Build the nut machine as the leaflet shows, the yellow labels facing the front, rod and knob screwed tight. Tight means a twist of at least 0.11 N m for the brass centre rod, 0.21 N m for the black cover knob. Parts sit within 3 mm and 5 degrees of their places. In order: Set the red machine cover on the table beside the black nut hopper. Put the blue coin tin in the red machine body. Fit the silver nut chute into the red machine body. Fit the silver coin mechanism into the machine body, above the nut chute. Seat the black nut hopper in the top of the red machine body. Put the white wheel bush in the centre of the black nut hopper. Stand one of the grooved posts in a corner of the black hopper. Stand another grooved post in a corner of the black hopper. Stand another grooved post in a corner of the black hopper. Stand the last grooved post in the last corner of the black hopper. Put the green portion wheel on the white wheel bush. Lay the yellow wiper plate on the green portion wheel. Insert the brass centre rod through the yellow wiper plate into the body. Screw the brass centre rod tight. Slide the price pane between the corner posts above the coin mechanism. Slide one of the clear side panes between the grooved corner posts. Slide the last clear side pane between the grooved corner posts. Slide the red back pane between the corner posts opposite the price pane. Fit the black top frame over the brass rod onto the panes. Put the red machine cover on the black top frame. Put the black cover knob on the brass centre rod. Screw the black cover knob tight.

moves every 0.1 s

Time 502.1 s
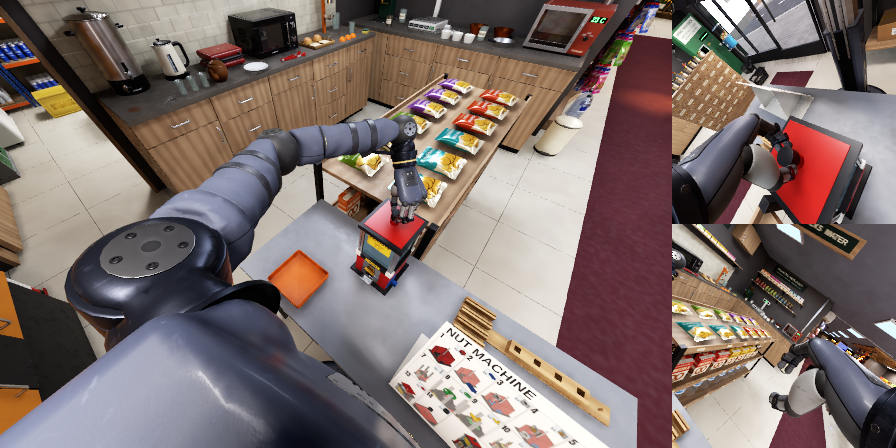C552 R632563251515582555522443579037t515520624i523573625m506573626r490540566l479539560e590550133 L539620356499600501482499598023t516474624i524436626m507436625r490457556l478458551e467566352 E540552

L500501499500537501500
L500501499500522501500
L500501499500510501500
Lt500480494i498512496m499507497
L500501500500501500500
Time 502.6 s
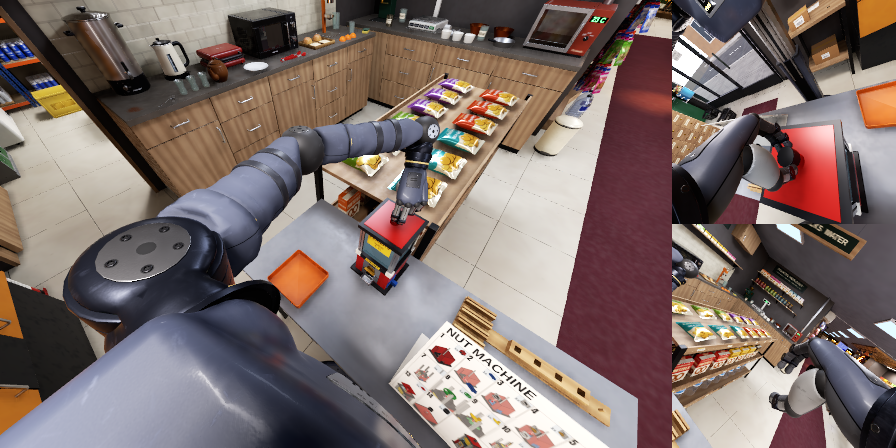C552 R632563251514582555522443579037t515520624i523573625m506573626r490540566l479539560e590550133 L539620356499600501520500598023t516474624i524436626m506436625r490457556l478458551e477564350 E540552

hold
L501501499t501478493
Lt500485496i499508498m500504498
L500501500500500499500t500497500i500502500m500501500
L499500500t500501500i500499500m500499500
L499501500500499499500t500502500i500498500m500498500
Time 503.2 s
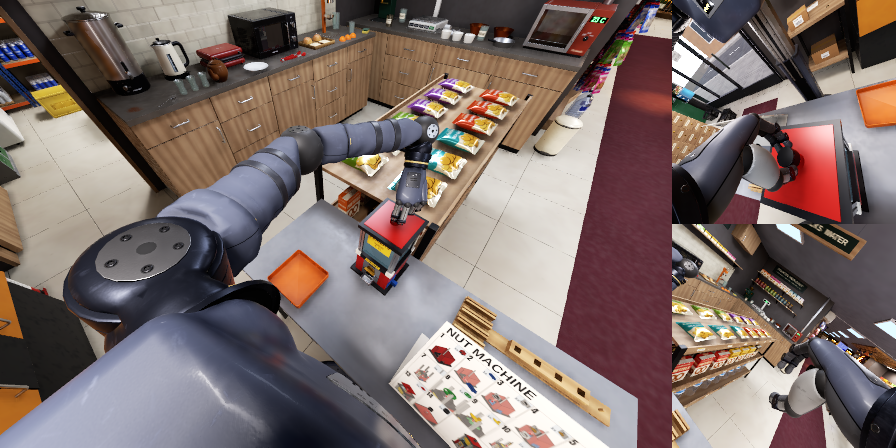C552 R632563251514582555522443579037t515520624i523573625m506573626r490540566l479539560e590550133 L539620356500600501520499598025t516476625i524435626m506435625r490457556l478458551e476564351 E540552

L500501501499497500500t500503500i500496500m500496500
L500500501499494500500t500505500i500493500m500493500r500500501l500500501
L500500500500487500500t500506500i500492500m500492501r500502503l500500503e488498503
L499500500501469500500t500503500r500501503l500501503
L499500500500453500500m500496500r500502506l501502505
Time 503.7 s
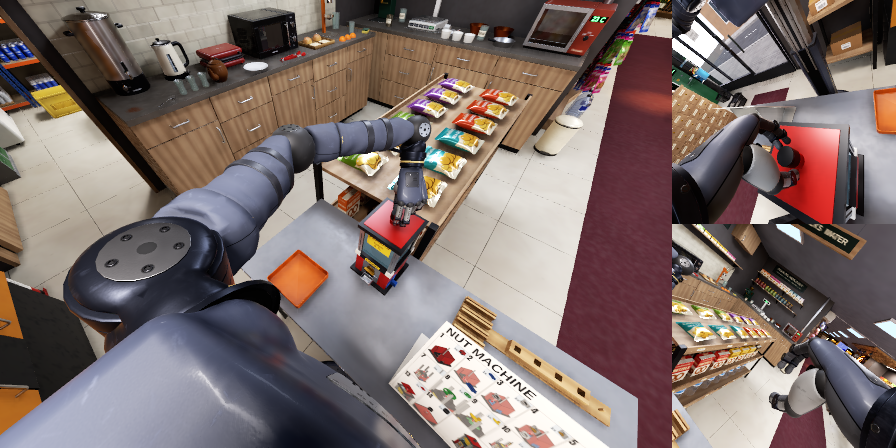C552 R632563251514582555522443579037t515520624i523573625m506573626r490540566l479539560e590550133 L539620356499600501503499600039t516481624i524427626m506427625r490458558l478459553e470565352 E540552

L498499500500447499500r500500504l501501503e447503505
L498499501500446499500r500500504l500500503
L499500500500446499500r500500502l500500502
L500500499500448499500t499500500r500500502e455494497
L501499499500454499500
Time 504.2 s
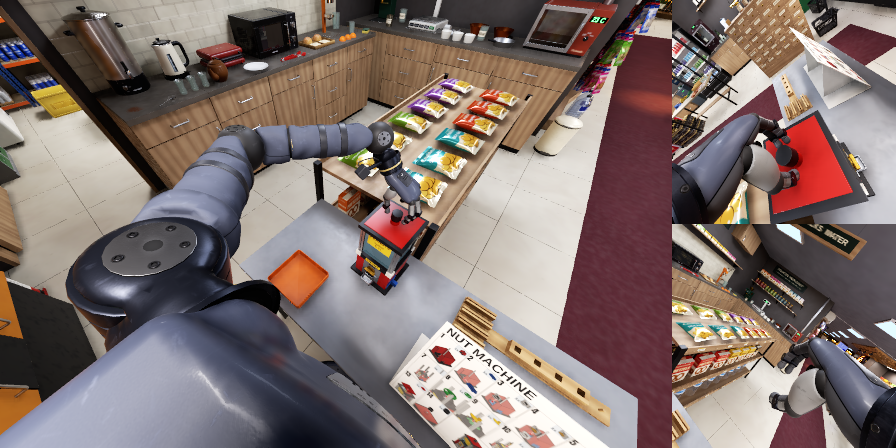C553 R632563251514582555522443579037t515520624i523573625m506573626r490540566l479539560e590550133 L539620356499600501413499549042t515482624i524425626m506424625r490459564l478460558e444564352 E540552

L501499500500459499500r500501501l501500501
L500500499500461499500r500501501
L500500499500462500500
L500500500500463500500r500500501l500501501
L500500500500462500500
